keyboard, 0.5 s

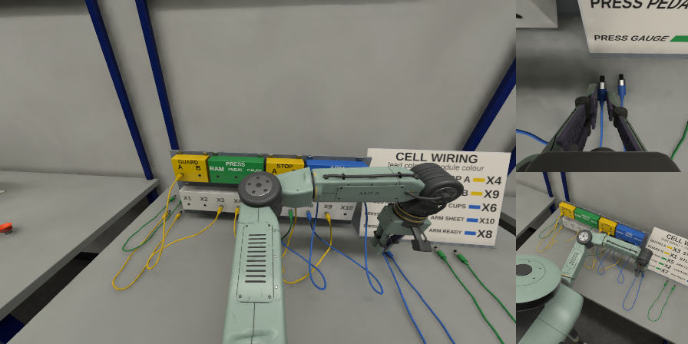R 370 432 354, 2 98 17, 100 0 -9, 14. Base. Camera 481, 0 46 89, 100 0 0

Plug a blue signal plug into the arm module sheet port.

> a5 r116 w2 i1 x14
